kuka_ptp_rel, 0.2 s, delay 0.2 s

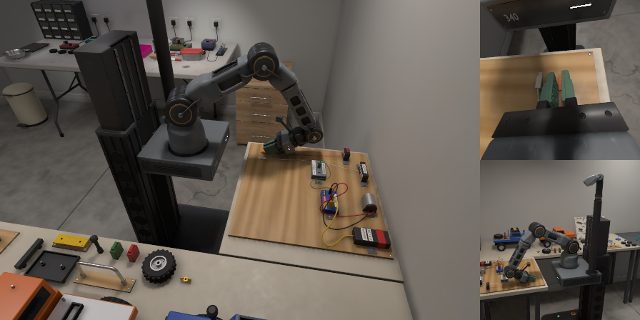R joints -13 54 95 5 93 3, 360 84 22, -88 -12 -47, -13 99 0, 10. Torso joints 473. Base. Camera 428 -839 707, -15 76 -63, 98 19 -1

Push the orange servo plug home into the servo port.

PTP_REL {A1 0.82, A2 -3.15, A3 0.63, A4 0.61, A5 -1.07, A6 4.80}
GRIP(0.0)
